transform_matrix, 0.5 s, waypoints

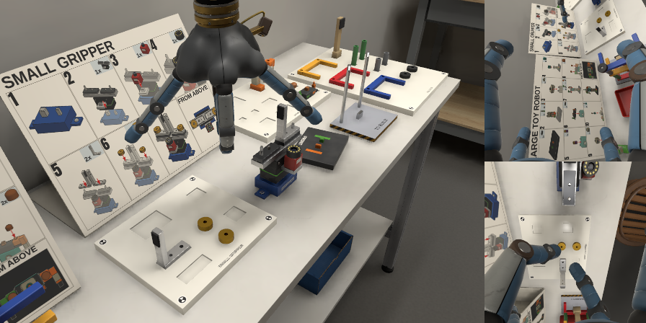R 701 -13 1033, -1 -1 -100, -75 66 0, 26, tips 0 -23 179, 146 0 158, 0 23 179, -143 0 160. L 659 499 1185, 51 -70 -50, -86 -48 -19, 195, tips 0 110 179, 110 0 179, 0 -110 179, -110 0 179. Camera 296 391 1387, 55 -60 -58, -75 -67 -1
right matrix: -0.656 -0.754 -0.012 0.701 -0.754 0.657 -0.014 -0.013 0.018 0.000 -1.000 1.033; gripper: 0.026; thumb: 0.000 -0.023 0.179; index: 0.146 0.000 0.158; middle: 0.000 0.023 0.179; ring: -0.143 0.000 0.160
left matrix: 0.112 -0.855 0.506 0.659 -0.524 -0.483 -0.701 0.499 0.844 -0.186 -0.503 1.185; gripper: 0.195; thumb: 0.000 0.110 0.179; index: 0.110 0.000 0.179; middle: 0.000 -0.110 0.179; ring: -0.110 0.000 0.179

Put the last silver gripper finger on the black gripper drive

right matrix: -0.122 -0.993 -0.007 0.699 -0.993 0.122 -0.001 0.106 0.001 0.007 -1.000 0.990; ring: -0.146 0.000 0.157
left matrix: 0.111 -0.855 0.507 0.659 -0.524 -0.483 -0.701 0.499 0.844 -0.188 -0.502 1.186
